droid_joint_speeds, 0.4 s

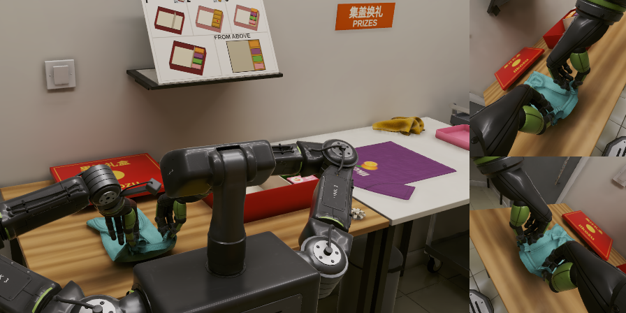R joints 116 44 -92 126 87 -66 64, 388 -52 74, -8 13 -99, 89 45 -1, 1, tips 16 44 121, 21 59 124, 4 60 124, -12 57 122, -28 58 109. L joints 104 41 -77 125 82 -76 65, 391 41 77, -7 -14 -99, -90 44 0, 0, tips 16 -43 122, 21 -58 125, 4 -55 124, -13 -52 122, -28 -55 110. Torso joints 242. Base. Camera -659 384 731, 80 -46 -37, -49 -87 4

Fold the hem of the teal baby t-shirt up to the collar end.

[-0.02, -0.08, 0.06, -0.37, 0.22, -0.05, -0.31, 1.00, 0.000, 0.000, 0.000, 0.000, 0.000, 0.000, 0.000, 0.000, 0.000, 0.000, 0.000, 0.000, 0.000, 0.000, 0.000, 0.02, -0.08, 0.05, -0.36, 0.17, -0.04, -0.28, 1.00, 0.001, -0.003, -0.001, 0.000, 0.000, 0.000, 0.001, 0.003, -0.001, 0.000, 0.003, 0.000, 0.002, 0.004, 0.000, 0.000, 0.000, 0.000, 0.000]
